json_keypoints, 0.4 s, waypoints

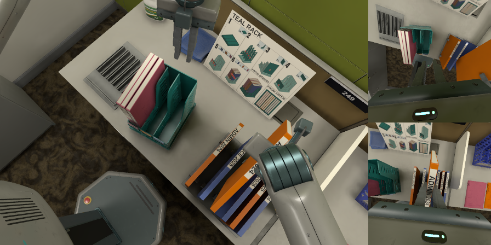R 640 -206 477, 30 4 -95, 13 -99 0, 18. L 633 131 549, -20 -12 -97, 55 -83 -1, 22. Camera 413 -141 1139, 17 21 -96, 77 -63 0
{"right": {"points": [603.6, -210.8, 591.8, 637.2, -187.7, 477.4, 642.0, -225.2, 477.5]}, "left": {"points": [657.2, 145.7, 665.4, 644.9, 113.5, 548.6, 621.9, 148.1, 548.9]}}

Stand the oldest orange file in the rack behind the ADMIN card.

{"right": {"points": [568.4, -206.8, 682.9, 625.2, -186.8, 578.6, 628.4, -206.5, 578.5]}, "left": {"points": [703.5, 112.2, 746.5, 685.8, 71.6, 633.1, 659.7, 104.0, 633.2]}}
